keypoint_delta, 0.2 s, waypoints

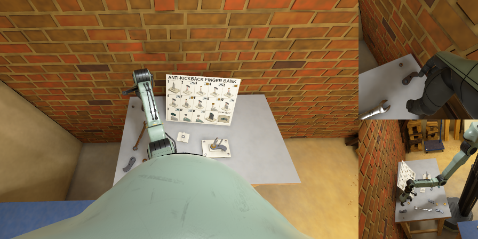R -220 726 591, 7 99 -14, -44 16 88, 46, tips 20 11 147, 20 101 148, 8 53 90, -13 48 79. Base. Camera 1709, 0 85 53, 100 0 0

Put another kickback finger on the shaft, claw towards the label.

R499541498502500497498501505t500500500i500500500m500500499r500500499
